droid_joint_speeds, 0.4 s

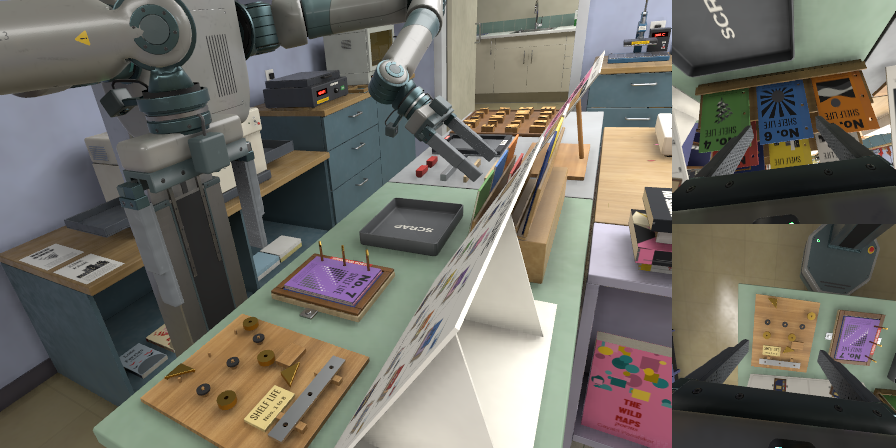R joints 91 66 -90 120 90 -90 53, 503 -370 186, 0 0 -100, 0 100 0, 128. L joints 97 39 -123 126 -156 75 -69, 658 198 141, 76 4 -64, -4 100 0, 116. Torso joints 786. Camera 891 -651 431, -53 73 -42, 83 54 -11

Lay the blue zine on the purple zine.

[0.00, 0.00, 0.00, 0.00, 0.00, 0.00, 0.00, 0.00, -0.06, -0.03, 0.00, -0.15, -0.03, -0.10, -0.03, 0.09, 0.000]
